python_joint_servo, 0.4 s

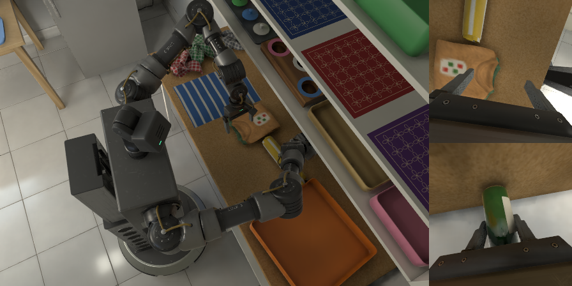R joints 95 4 -124 72 -25 -29 -41, 768 -13 920, 78 24 -58, -29 96 0, 55. L joints 115 32 -117 122 -52 8 104, 467 146 972, 6 -27 -96, -97 -23 0, 110. Torso joints 709. Base. Camera 129 -456 2175, 15 41 -90, 95 -30 2
right.servo_j([1.662, 0.076, -2.169, 1.256, -0.437, -0.506, -0.719])
right.gripper.move(0.055)
left.servo_j([2.011, 0.554, -2.038, 2.133, -0.908, 0.139, 1.807])
left.gripper.move(0.110)
torso.move(0.709)
base.move(0.000, 0.000, 0.000)

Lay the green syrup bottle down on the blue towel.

right.servo_j([1.785, 0.130, -2.086, 1.467, -0.636, -0.548, -0.524])
right.gripper.move(0.045)
left.servo_j([2.024, 0.558, -2.040, 2.140, -0.916, 0.150, 1.781])
torso.move(0.711)
